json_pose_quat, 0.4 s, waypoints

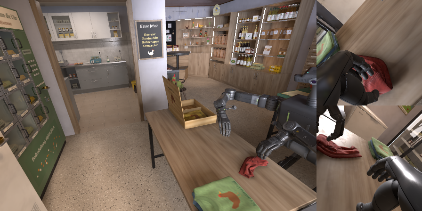R 500 -185 902, 12 29 -95, 35 88 31, 62, tips 15 8 124, 21 85 125, 4 85 125, -12 86 121, -28 88 109. L 387 23 851, 5 -1 -100, -97 23 -5, 31, tips 15 -23 124, 21 -69 126, 4 -69 126, -13 -69 122, -27 -72 109. Base. Camera 1169 528 1543, -23 -88 -42, -96 28 -6
{"right": {"position": [0.500, -0.185, 0.902], "rotation": [0.031, 0.186, 0.970, 0.154], "gripper": 0.062, "thumb": [0.015, 0.008, 0.124], "index": [0.021, 0.085, 0.125], "middle": [0.004, 0.085, 0.125], "ring": [-0.012, 0.086, 0.121], "little": [-0.028, 0.088, 0.109]}, "left": {"position": [0.387, 0.023, 0.851], "rotation": [0.014, -0.622, 0.783, -0.018], "gripper": 0.031, "thumb": [0.015, -0.023, 0.124], "index": [0.021, -0.069, 0.126], "middle": [0.004, -0.069, 0.126], "ring": [-0.013, -0.069, 0.122], "little": [-0.027, -0.072, 0.109]}, "base": [0.000, 0.000, 0.000]}

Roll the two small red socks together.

{"right": {"position": [0.500, -0.185, 0.903], "rotation": [0.030, 0.189, 0.969, 0.154], "thumb": [0.015, 0.007, 0.124], "index": [0.021, 0.084, 0.126], "ring": [-0.012, 0.086, 0.122]}, "left": {"position": [0.382, 0.023, 0.838], "rotation": [0.015, -0.620, 0.784, -0.021], "gripper": 0.021, "thumb": [0.016, -0.032, 0.123], "index": [0.021, -0.064, 0.124], "middle": [0.004, -0.067, 0.124], "ring": [-0.013, -0.068, 0.122], "little": [-0.027, -0.071, 0.109]}}
